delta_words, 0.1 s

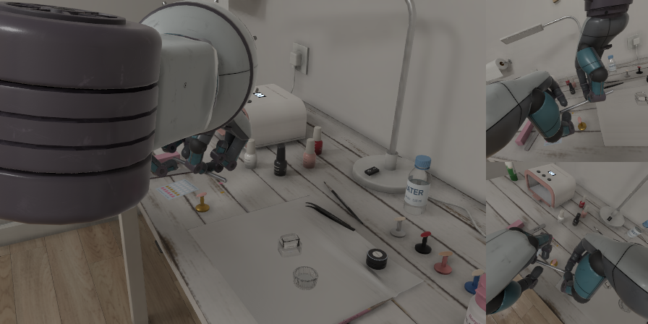R -66 417 792, -39 92 -8, 65 34 68, 0, tips 24 46 133, 28 66 136, 9 56 79. L -115 419 841, 43 90 9, -62 37 -70, 5, tips 24 -40 133, 27 -76 135, 8 -54 93. Camera 524, 0 44 90, 100 -1 0

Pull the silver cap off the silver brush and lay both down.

Rt502509496i502491494m500500500 L close 3t500498500i501504500m500500500
